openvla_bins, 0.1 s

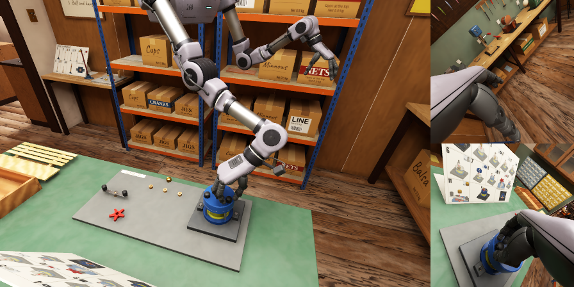R 40 162 637, -8 84 54, -97 6 -25, 22, tips 15 27 124, 22 64 125, 5 64 125, -12 42 58, -28 40 53. L 485 -321 1001, -4 84 54, -83 -33 45, 96, tips 15 12 123, 26 -105 124, 5 -106 125, -16 -106 122, -40 -102 103. Base. Camera 612, 4 -84 -55

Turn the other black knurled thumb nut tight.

128 127 128 128 108 115 58 128 128 128 128 128 128 128 128 128 128 128 130 128 128 129 128 128 128 128 128 128 255 128 128 128 128 128 128 128 128 128 128 128 128 128 128 128 128 128 128
